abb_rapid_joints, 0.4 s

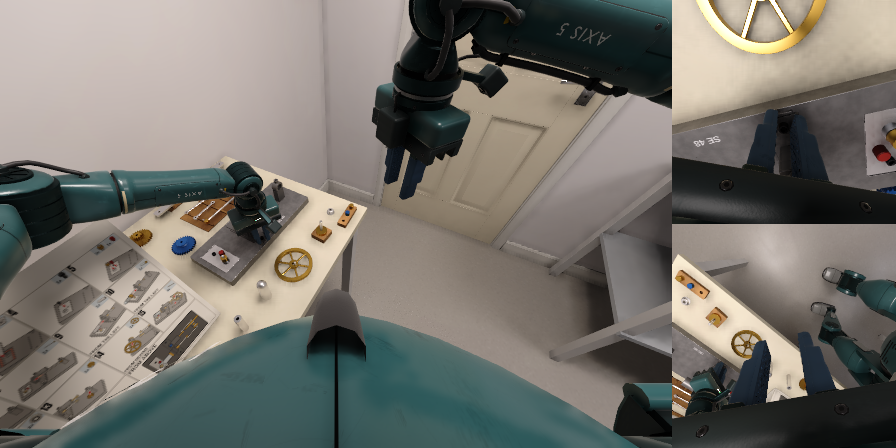R joints 101 33 -83 109 -76 99 -40, 394 -93 344, -1 1 -100, -88 -47 1, 28. L joints 76 32 -104 77 -102 66 -98, 521 199 41, 6 5 -100, -52 85 1, 14. Torso joints 490. Base. Head 0 50. Camera 106 0 593, 64 0 -77, 0 -100 0
T_ROB_R: MoveAbsJ [100.7,32.6,-82.5,109.0,-76.4,99.2,-39.9], vmax, fine, tool0;
T_ROB_R: g_MoveTo 27.8;
T_ROB_L: MoveAbsJ [75.7,32.5,-104.5,77.4,-102.3,65.7,-98.4], vmax, fine, tool0;
T_ROB_L: g_MoveTo 14.1;
Set_torso [489.6];
Set_base [0.0,0.0,0.0];
Set_head [0.1,50.1];

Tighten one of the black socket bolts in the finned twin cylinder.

T_ROB_R: MoveAbsJ [100.7,32.6,-82.6,109.0,-76.5,99.2,-39.8], vmax, fine, tool0;
T_ROB_L: MoveAbsJ [74.5,29.8,-102.3,73.2,-101.7,69.6,-56.9], vmax, fine, tool0;
T_ROB_L: g_MoveTo 23.8;
Set_base [0.2,-0.1,0.0];
